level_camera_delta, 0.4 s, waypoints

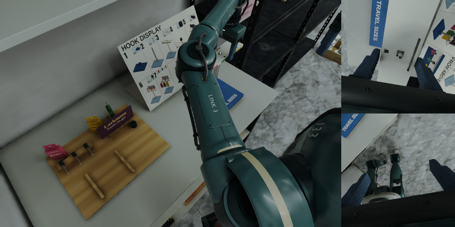R 467 380 500, 0 100 0, 96 0 28, 110. L 184 518 653, 0 100 1, -70 0 71, 65. Base. Camera 756, -2 81 58, 100 2 0

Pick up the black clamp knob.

L491411490500478500500 B500500500
